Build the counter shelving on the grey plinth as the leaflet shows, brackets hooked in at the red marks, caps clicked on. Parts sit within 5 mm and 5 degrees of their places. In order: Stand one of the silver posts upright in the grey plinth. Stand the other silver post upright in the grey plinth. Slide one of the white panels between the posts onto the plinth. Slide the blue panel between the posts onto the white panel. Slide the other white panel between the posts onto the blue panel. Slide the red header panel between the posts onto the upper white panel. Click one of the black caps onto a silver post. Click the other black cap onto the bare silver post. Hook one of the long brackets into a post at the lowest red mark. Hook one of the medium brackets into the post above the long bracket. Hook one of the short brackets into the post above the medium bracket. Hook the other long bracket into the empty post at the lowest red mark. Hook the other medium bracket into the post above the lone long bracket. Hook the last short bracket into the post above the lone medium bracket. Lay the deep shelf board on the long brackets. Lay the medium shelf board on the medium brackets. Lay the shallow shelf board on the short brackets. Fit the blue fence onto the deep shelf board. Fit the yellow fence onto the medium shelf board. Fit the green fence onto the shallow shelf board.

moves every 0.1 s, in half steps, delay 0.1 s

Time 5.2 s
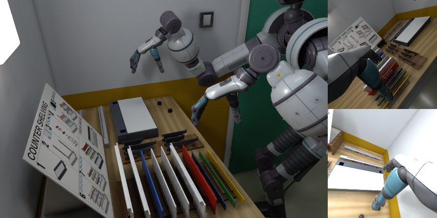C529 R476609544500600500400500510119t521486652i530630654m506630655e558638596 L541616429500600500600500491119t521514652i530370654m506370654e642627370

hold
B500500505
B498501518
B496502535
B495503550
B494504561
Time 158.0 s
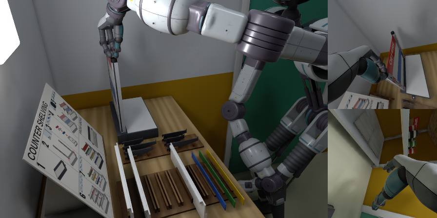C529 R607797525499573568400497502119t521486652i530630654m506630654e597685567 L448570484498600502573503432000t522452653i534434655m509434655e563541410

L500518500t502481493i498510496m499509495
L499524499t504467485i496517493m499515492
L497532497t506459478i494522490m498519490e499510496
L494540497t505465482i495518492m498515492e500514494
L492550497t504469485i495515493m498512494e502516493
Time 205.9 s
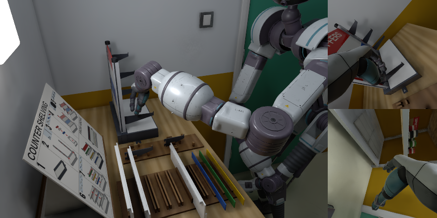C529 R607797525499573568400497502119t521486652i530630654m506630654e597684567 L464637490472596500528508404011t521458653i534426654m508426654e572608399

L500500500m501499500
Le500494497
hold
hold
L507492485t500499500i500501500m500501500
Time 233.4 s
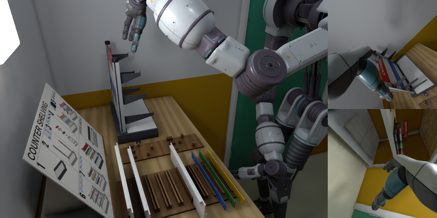C529 R607772525500573569400497502119t521486652i530630654m506630654e642665580 L465562490470595502524509403119t521514652i530372654m506369654e568572421

R499498499
L500502497500498500500t500492501i500501500m500502500
L503508483501492499500t500489501i500505500m500506500
L505518465501484499500t500488501i500507500m500509500
L505532445504476499500t500489501i500506499m500510500
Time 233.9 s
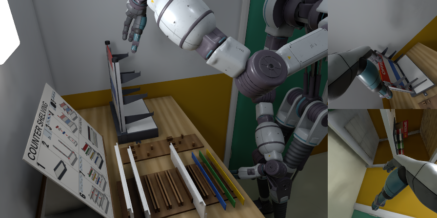C529 R607772525499573569400497502119t521486652i530630654m506630654e642665580 L465564488470595501528510405108t522505653i530380656m506374654e570573418

L505540431507470496500t500489500m500510500
L505544425507468496500t500489500i500505499m500511500
L505544425506466497500t500489500i500507500m500511500
L507546427507466496500t500489500i500509500m500511500
L505548425507466496500t500490500i500510500m500510500
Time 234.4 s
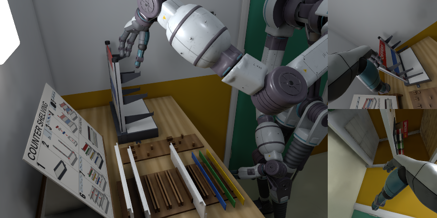C529 R607772525500573569400497502119t521486652i530630654m506630654e642665580 L467575469474596498555513418077t522487653i530389655m506391654e582583406

L503550425506466497500t500491500i500510500m500510500
L501550426506466497500t500492500i500510500m500511500
L500550428506466497500t500492500i500511500m500511500
L500550428504466496500t500492500i500511500m500511500
L498552429504466496500t500492500i500511500m500510500
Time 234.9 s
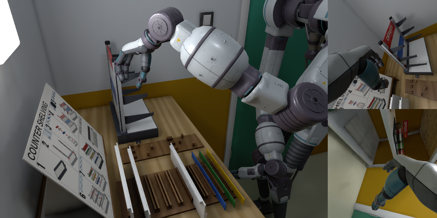C529 R607772525500573569400497502119t521486652i530630654m506630654e642665580 L468589448478597496579516441046t522474653i530406655m506409654e595591397

L495552429504464496500t500491500i500511500m500510500
L495554429503464497500t500497500i500506500m500505500
L494554428503466497500t500497500i500505500m500504500
L494556428504466496500t500497499i500504499
L491558428504466496500t501486496i500511497m500505498
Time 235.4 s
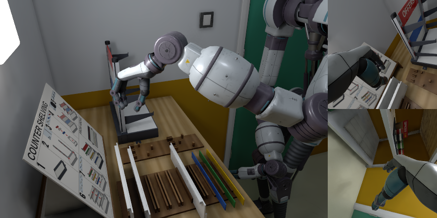C529 R607772525499573569400497502119t521486652i530630654m506630654e642665580 L468604428484598494595514471026t522465653i530419655m506420655e603596393

L490558426503466497500t499500500i500501500m499500500
L490562426503464497500t499503501i500497501
L488562428503464497500m500498501e510510499
L487562429503466494500
L487558429503468494500
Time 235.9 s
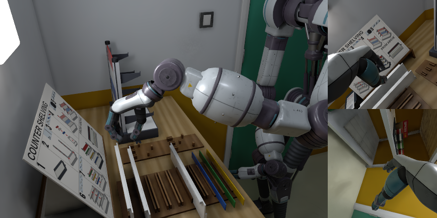C529 R607771525499573569400497502119t521486652i530630654m506630654e642665580 L466621408490599494599511504022t521463653i530421655m506421654e606600393

L488556439503472497500
L491542453501478499500
L493528467499484499500
L496512484499492499500
L499504499
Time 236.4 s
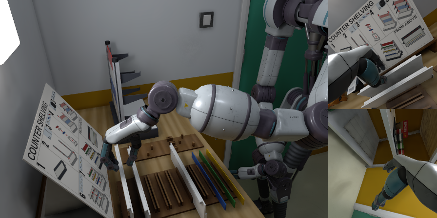C529 R607771525499573569400497502119t521486652i530630654m506630654e642665580 L464633394494600495596507525023t521463653i530421655m506420654e605602395

hold
hold
L497522503
L494544503499502501500
L496554501
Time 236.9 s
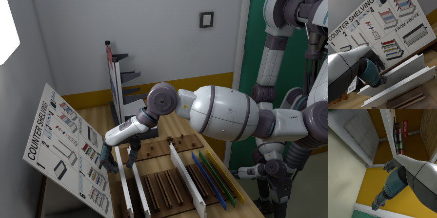C529 R607771525499573569400497502119t521486652i530630654m506630654e642665580 L463636394494600495596507525023t521463653i530421655m506420654e605603396

L497542500
L500522500
L500508500
hold
hold
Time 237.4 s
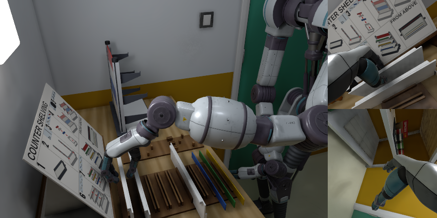C529 R607771525499573569400497502119t521486652i530630654m506630654e642665580 L463643394493600494597508525023t521463653i530421655m506420654e605606397

Lt500498500i500502500m500502500
L501502501t500495500i500505500m500505500
L503502500i500505500
Lt500496500i500506500m500505500
L503500500t500496500i500506500m500505500
Lt500496500i500506500m500505500
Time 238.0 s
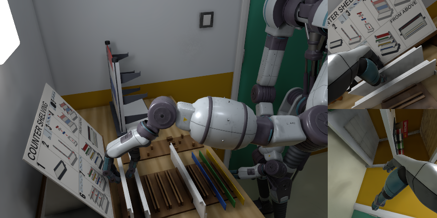C529 R607771525499573569400497502119t521486652i530630654m506630654e642665580 L463644395493600494597508525011t521458653i530427655m506427655e606606397

L500502500t500496500i500506500m500505500
L500502500t500501500i500501499m500505500
L503504500t500499500i500502499m500502500
Lt502480493i499514495m500505497
Lt505462483i499525489m501510494
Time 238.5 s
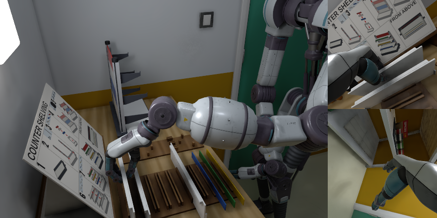C529 R607772525499573569400497502119t521486652i530630654m506630654e642665580 L464644395493600494597508525004t521457653i530431655m506433655e606606397

L500500500t507452473i499533482m501514491
Lt507454475m501513493
L499492501
L497474500i499531484
L497450500i499531484
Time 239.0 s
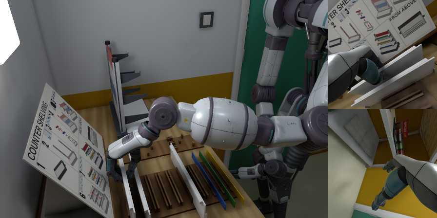C529 R607772525499573569400497502119t521486652i530630654m506630654e642665580 L464644394495600494597506525000t522452652i529434654m508435653e606606397

L499420501
L500406506
L505400511499502504500e496466482
L517404523499502504500e505472479
L533422546497504508500e520490478
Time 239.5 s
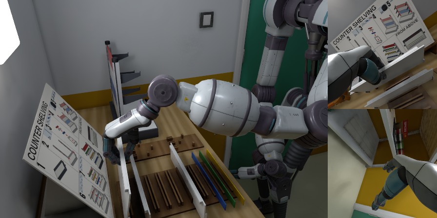C529 R607771525499573569400497502119t521486652i530630654m506630654e642665580 L464622396492599494597509524000t522453652i530435654m508435653e605598393

L548450570496508513500
L558476583496508513500
L555490580496508513500
L533500551497504508500
L510502519
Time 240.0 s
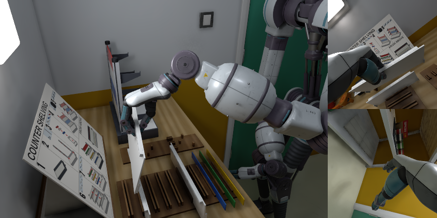C529 R607771525499573569400497502119t521486652i530630654m506630654e642665580 L477612415481598490596521518000t522453652i530435654m508435653e616603389

hold
hold
Li498529484m499514492
hold
L503496500
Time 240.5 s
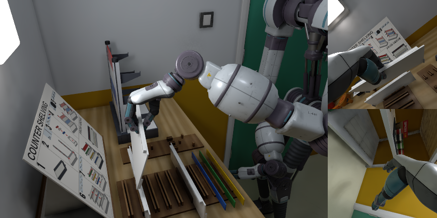C529 R607771525499573569400497502119t521486652i530630654m506630654e642665580 L477613416480598490596521518000t522453652i530435654m506435653e615603389

hold
hold
hold
L526498539498504507500
L553498577496508513500
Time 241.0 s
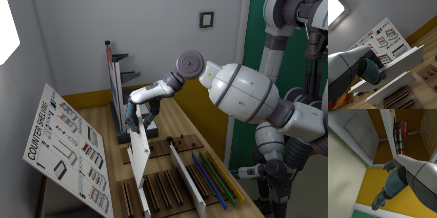C529 R607772525499573569400497502119t521486652i530630654m506630654e642665580 L479612419478597490596523517000t522453652i530435654m505435653e617604388

L564500592493508515500
L561498591493508515500
L557502593496506515500e530528505
L551504593496504515500
L547506594494502517500
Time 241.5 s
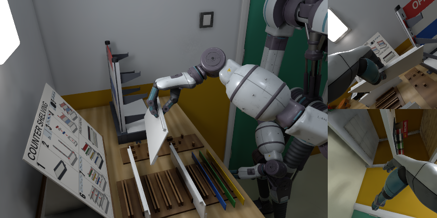C529 R607771525499573569400497502119t521486652i530630654m506630654e642665580 L494612444463592486592538509000t522453652i530435654m505435653e626613390

L542508598494502517500
L537508601495498518500
L532508602495496521500e491556556
L525512604495494521500e488560568
L520514604495492521500e483564580
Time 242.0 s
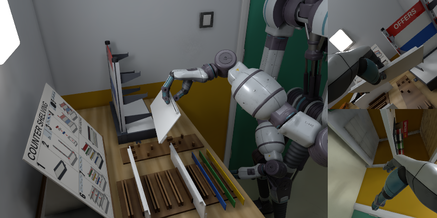C529 R607772525499573569400497502119t521486652i530630654m506630654e642665580 L503615471447583480583555509000t522453652i530435654m505435653e625628404

L514514603494490523500e483562589
L513518605494490523500e484560593
L513516605495492524500e487554593
L514518603495492524500t505455475i498528485e492548589
L514516603494494525500e494538583
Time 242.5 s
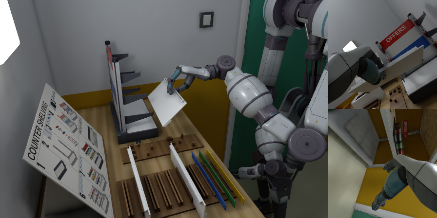C529 R607772525499573569400497502119t521486652i530630654m506630654e642665580 L506618500433568472568572512000t522453652i530435654m505435653e621643429

L514516603494498525500e496532576
L514520603494500525500e498528569
L515522602493502527500e498522564
L514518601493504527500e495516558
L511522598493506527500e491512554
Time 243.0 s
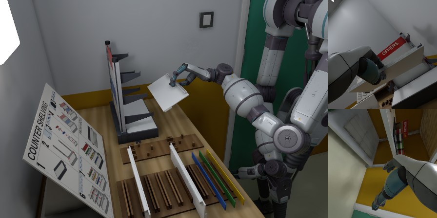C529 R607771525499573569400497502119t521486652i530630654m506630654e642665580 L509622528418548468549587506000t521453652i530435654m505435653e620650448

L495532581491506528500e485504542
L474538556491504528500e478496529
L463534525493502521500
L466528502496502513500
L480512494
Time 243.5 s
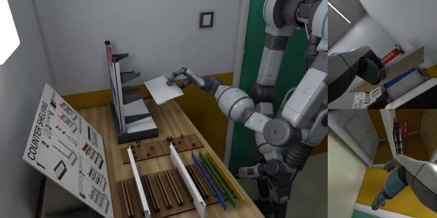C529 R607772525499573569400497502119t521486652i530630654m506630654e642665580 L503630541409527468529596499000t521453652i530435654m505435653e615650456

hold
L500498500
hold
hold
hold
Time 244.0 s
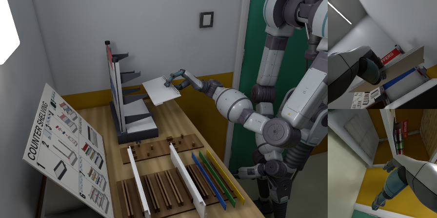C529 R607772525499573569400497502119t521486652i530630654m506630654e642665580 L502631541409527468529596498000t521453652i530435654m505435653e615650456

hold
L500500497
hold
L500500500
hold
hold
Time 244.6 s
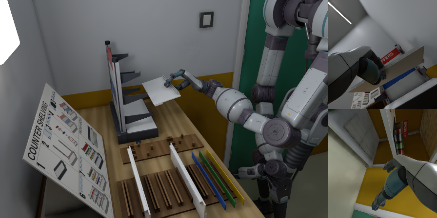C529 R607771525499573569400497502119t521486652i530630654m506630654e642665580 L502631541409527469529596498000t521453652i530435654m505435653e615650455

L496496501507496502500
L486494500513494502500
L458498494510494502500
L430506482507496502500e467484512
L416510476e459478504
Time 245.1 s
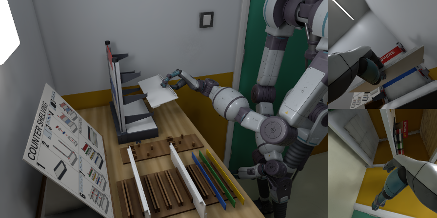C529 R607771525499573569400497502119t521486652i530630654m506630654e642665580 L493631539410529467528596507000t521453652i530435654m505435653e611649460

L414512475e460476502
L417512475e462476504
R500500500 L421510476e463476505
L437512481e470482507
L454512487e477486505
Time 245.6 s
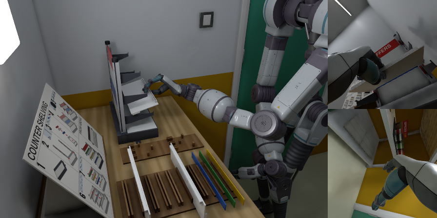C529 R607772525499573569400497502119t521486652i530630654m506630654e642665580 L471635532410529467528596507000t521453652i530435654m505435653e601643462

L472518491
L485526496
L497536500499500501500
L501540501499500504500
L500530500t504454474
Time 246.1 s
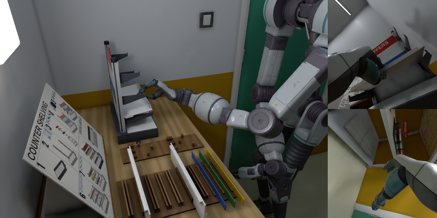C529 R607772525499573569400497502119t521486652i530630654m506630654e642665580 L467642531409527467526596507000t521453652i530435654m505435653e600642464

hold
hold
L499504499
hold
hold
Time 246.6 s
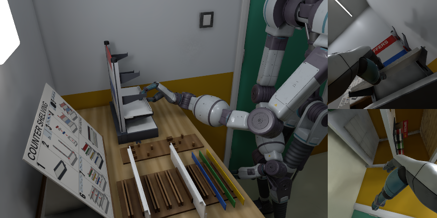C529 R607772525499573569400497502119t521486652i530630654m506630654e642665580 L467643531409526467525597506000t521454652i530435654m505435653e600642464

Lt502464483i498521490m502511494
L497502500t500487496i499507497m501504498
Lt499500500i499500500m499500500
L497502500t499500500i499499500m499499500
Lt500500499i500499500m499498500
L499500499i500499500m500498500
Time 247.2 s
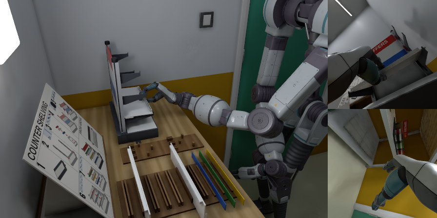C529 R607772525499573569400497502119t521486652i530630654m506630654e642665580 L467644531409527467526596507003t521457653i530433654m505434653e600642464

L499498499t500501499i500497500m500496500
L501498501t500505500i500491500m500493501
L513496504t500509500i500487500m500489501
L527498507t500509500m501490501
L538500510t500504500m501494501
